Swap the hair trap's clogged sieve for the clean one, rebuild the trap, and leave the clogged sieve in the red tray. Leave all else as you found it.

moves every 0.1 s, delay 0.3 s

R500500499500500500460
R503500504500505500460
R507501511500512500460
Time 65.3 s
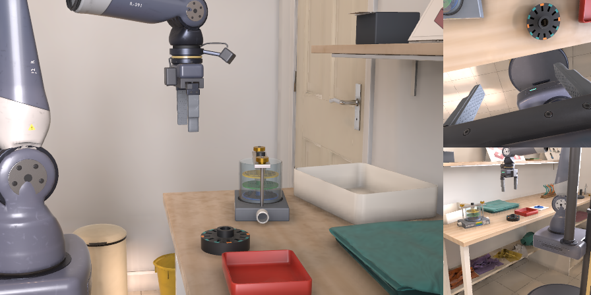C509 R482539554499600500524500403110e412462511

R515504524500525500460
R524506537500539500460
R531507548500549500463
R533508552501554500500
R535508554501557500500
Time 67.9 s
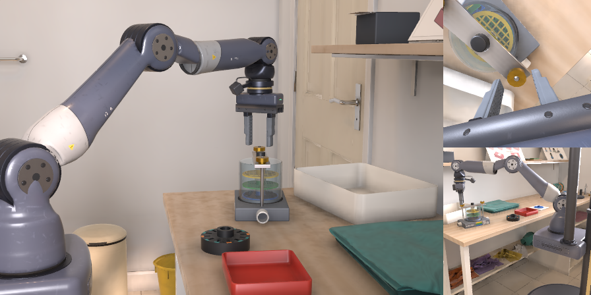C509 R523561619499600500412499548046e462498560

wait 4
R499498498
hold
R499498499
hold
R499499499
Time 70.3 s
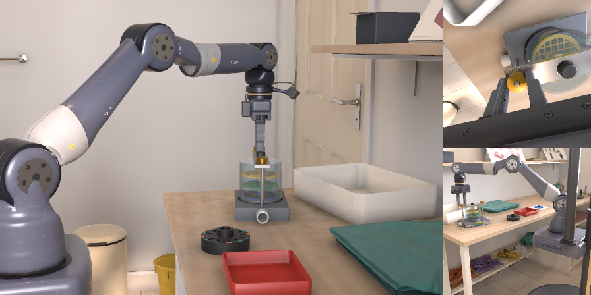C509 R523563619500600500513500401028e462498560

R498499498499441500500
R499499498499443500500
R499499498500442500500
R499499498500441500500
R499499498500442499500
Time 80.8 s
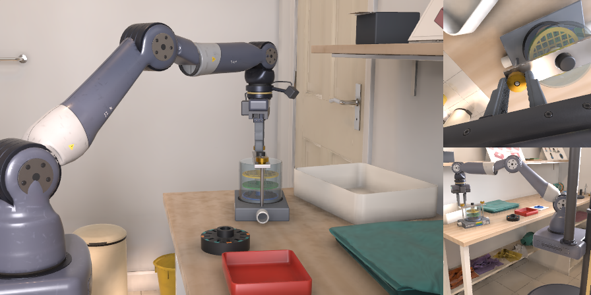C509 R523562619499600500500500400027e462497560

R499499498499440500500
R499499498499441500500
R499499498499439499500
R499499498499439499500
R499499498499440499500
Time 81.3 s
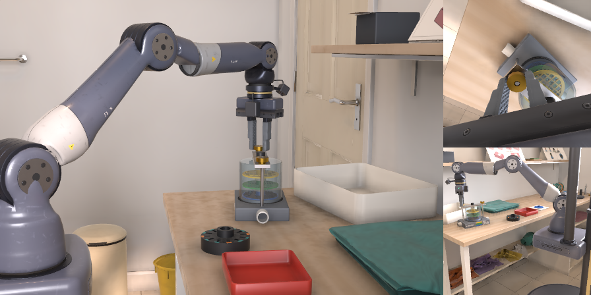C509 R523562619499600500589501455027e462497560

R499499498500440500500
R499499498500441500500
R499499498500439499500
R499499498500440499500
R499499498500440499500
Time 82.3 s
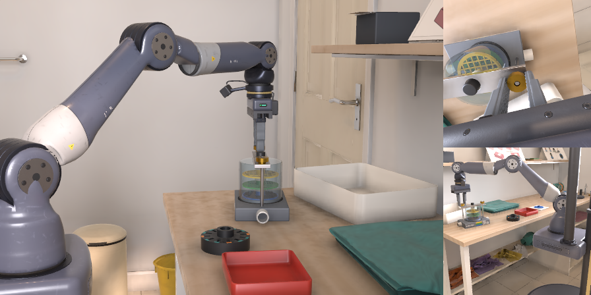C509 R523562619500600500480500598027e462497560

hold
R499499498500525500510
R499499498500550500500
R499499498500560500500
R500499499500561500500
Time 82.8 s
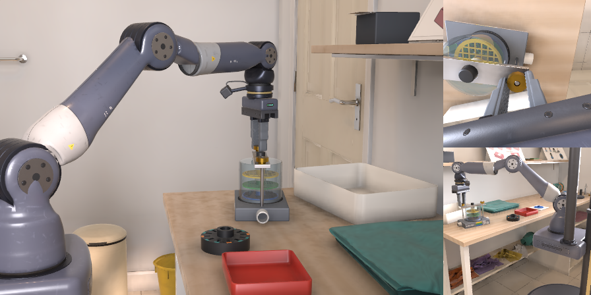C509 R523562619500600500463500593027e462497560

R500499500500560500500
R499499499500559500500
R499499499501559500500
R499499499501559500500
R499499499500560500500
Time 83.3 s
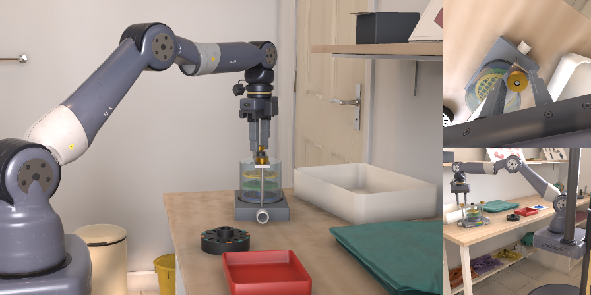C509 R523562619500600500567500574037e462497560

R499499499500561500500
R500499499501559500500
R500499498501560500500
R499499498500560500500
R499499499500560500500
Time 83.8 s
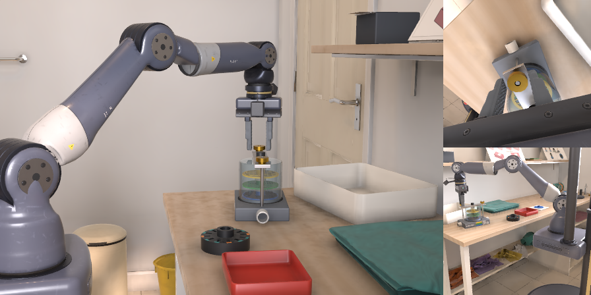C509 R523562619500600500596500473037e462497560

R499499499501560500500
R499499499501559500500
R500498499501560500500
R500499499500559500500
R499499498500559500500
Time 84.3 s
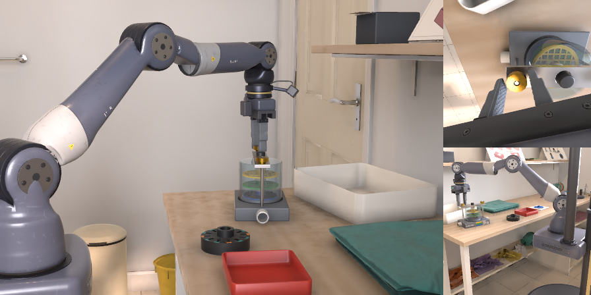C509 R523562618500600500517500401037e462497560

R499499499501560500500
R499499499501560500500
R499499499500560500500
R499499499500560500500
R499499499501552500485
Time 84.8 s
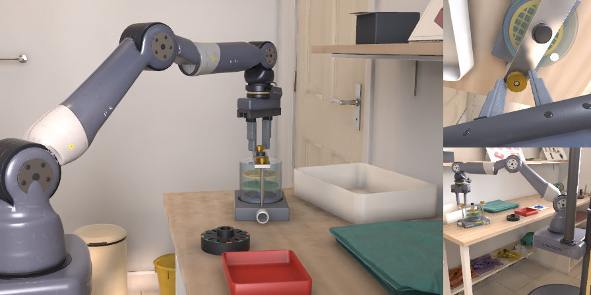C509 R523562618500600500419500442037e462497560

R500499499500511500500
R500499499500465500500
R499499499500444499500
R499499499500439500500
R499499499500440500500
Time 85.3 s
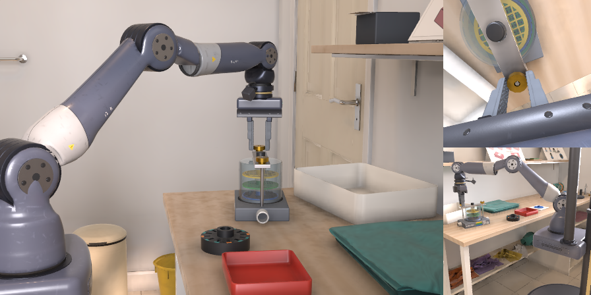C509 R523562618499600500400499500029e462498560

R499499499500440500490
R499499499500439500500
R499499498500440500500
R499499498499441500500
R498499498499440500500
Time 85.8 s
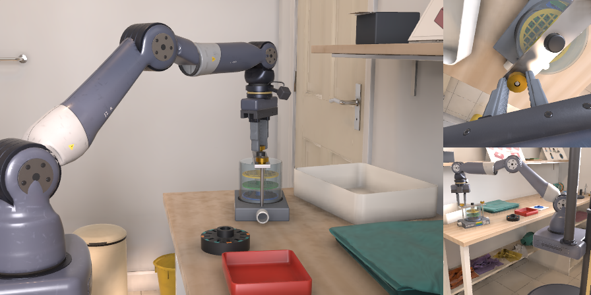C509 R523562619500600500456500410029e462497560

R498499498499440500500
R498499498499439500500
R499499498499440500500
R499499498499440500500
R499499498499440499500
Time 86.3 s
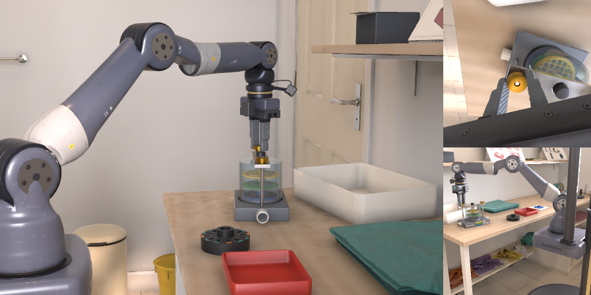C509 R523562619500600500561501421029e462497560

R499499498499439499500
R499499498499440499500
R499498498499440499500
R499498498500441499500
R499498498500440500500
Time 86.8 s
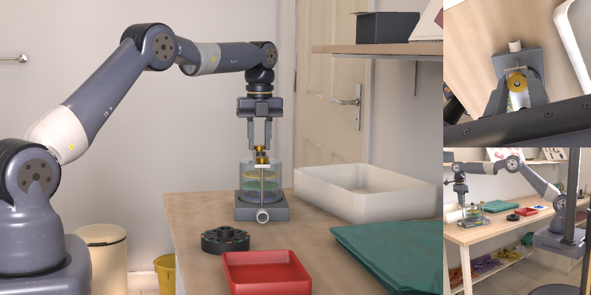C509 R523562619499600500598501522029e462497560

R499498498500440500500
R499498498500440499500
R499499498500440499500
R499499498500445500500
R499499498499465500500
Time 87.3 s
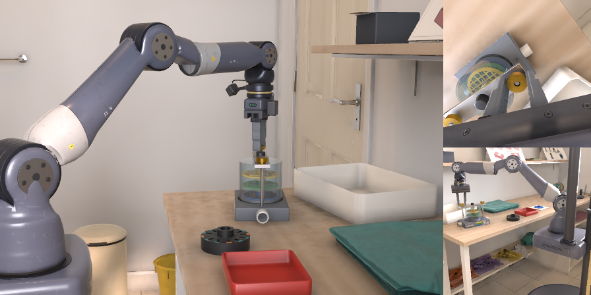C509 R523562619500600500523500597029e462497560

R499499498499487500500
hold
hold
R499499498500525500510
R499499498500550500508
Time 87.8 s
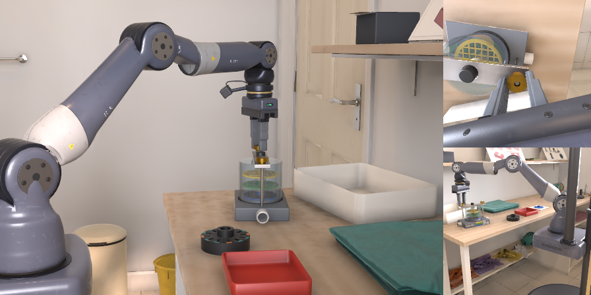C509 R523562619500600500459500591029e462497560

R500498499500560500500
R500499500500560500500
R499499499500559500500
R499499498500560500500
R499499499501560500500
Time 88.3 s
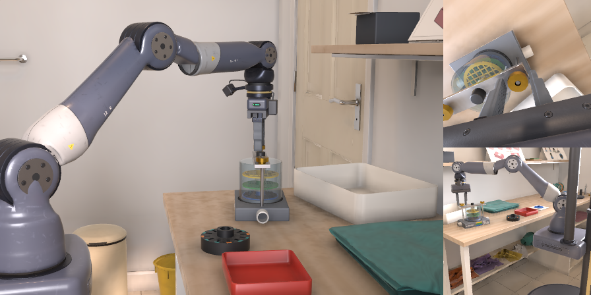C509 R523562618500600500528500596037e462497560

R499499499501561500500
R499499499500559500500
R500499499500559500500
R500499499501561500500
R499499498501561500500
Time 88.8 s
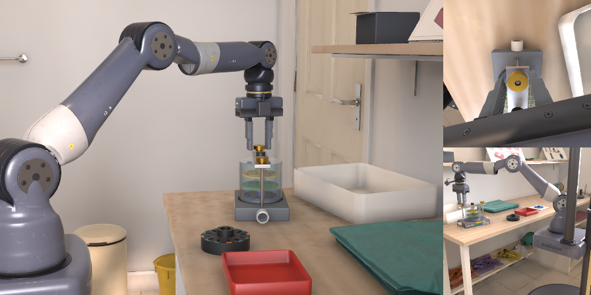C509 R523562618500600500599500517037e462497560

R499499498500560500500
R499499499500560500500
R499499499501559500500
R499499499501559500500
R500499499501560500500
